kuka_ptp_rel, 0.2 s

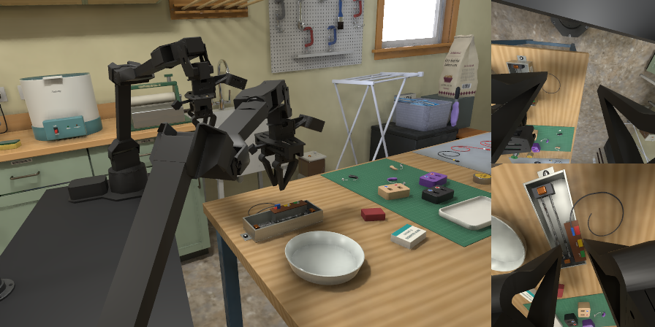R joints 50 44 36 -1 100 42, 415 -55 97, 2 -1 -100, -13 99 -2, 29. L joints 62 21 57 -2 102 59, 279 71 192, 3 1 -100, 5 100 1, 66. Camera 162 -684 382, 26 91 -33, 95 -29 -7

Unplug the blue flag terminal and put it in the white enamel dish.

R: PTP_REL {A1 0.11, A2 0.38, A3 2.07, A4 0.00, A5 -2.71, A6 0.00}
